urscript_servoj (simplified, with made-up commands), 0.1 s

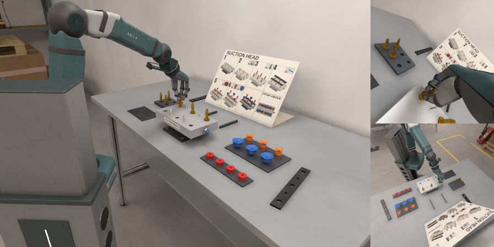R joints 40 3 114 26 0, 453 -313 120, 0 0 -100, 76 -65 0, 3, tips 15 37 124, 24 54 125, 6 56 126. Torso joints 480. Base. Camera -639 -385 511, 90 4 -43, 4 -100 -1
servoj([0.7027, 0.0589, 1.9932, 0.4464, 0.0003])
rq_move(247)
set_thumb([0.015, 0.037, 0.124])
set_index([0.024, 0.054, 0.125])
set_middle([0.006, 0.056, 0.126])
set_torso([0.480])
set_base([0.000, 0.000, 0.0000])

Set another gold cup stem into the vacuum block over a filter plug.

servoj([0.7000, 0.0655, 2.0125, 0.4194, 0.0024])
rq_move(255)
set_thumb([0.013, 0.045, 0.122])
set_index([0.023, 0.052, 0.124])
set_middle([0.006, 0.050, 0.123])
